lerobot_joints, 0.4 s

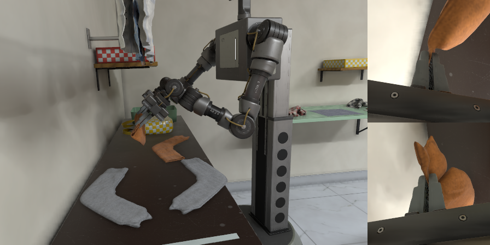R joints 42 20 -77 112 58 -88 109, 579 -103 948, 76 4 -65, -65 -1 -76, 3. L joints 17 4 -18 112 2 -80 -78, 608 158 947, 73 -10 -67, -67 6 -74, 3. Torso joints 795. Base. Camera 693 1207 1162, -25 -95 -20, -96 26 -4
{"right_j1.pos": 42.1, "right_j2.pos": 20.4, "right_j3.pos": -77.1, "right_j4.pos": 112.2, "right_j5.pos": 58.1, "right_j6.pos": -87.7, "right_j7.pos": 109.1, "right_grip.pos": 3, "left_j1.pos": 16.8, "left_j2.pos": 3.5, "left_j3.pos": -17.9, "left_j4.pos": 112.4, "left_j5.pos": 2.4, "left_j6.pos": -80.3, "left_j7.pos": -78.4, "left_grip.pos": 3, "t1.pos": 794.7, "forward.pos": 0.0, "left.pos": 0.0, "turn_left.pos": 0.0}

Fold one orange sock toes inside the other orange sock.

{"right_j1.pos": 52.4, "right_j2.pos": 21.9, "right_j3.pos": -93.1, "right_j4.pos": 118.4, "right_j5.pos": 56.4, "right_j6.pos": -97.3, "right_j7.pos": 129.6, "right_grip.pos": 3, "left_j1.pos": 14.0, "left_j2.pos": 0.6, "left_j3.pos": -11.5, "left_j4.pos": 116.6, "left_j5.pos": -2.0, "left_j6.pos": -85.3, "left_j7.pos": -84.9, "left_grip.pos": 3, "t1.pos": 794.3, "forward.pos": 0.0, "left.pos": 0.0, "turn_left.pos": 0.0}
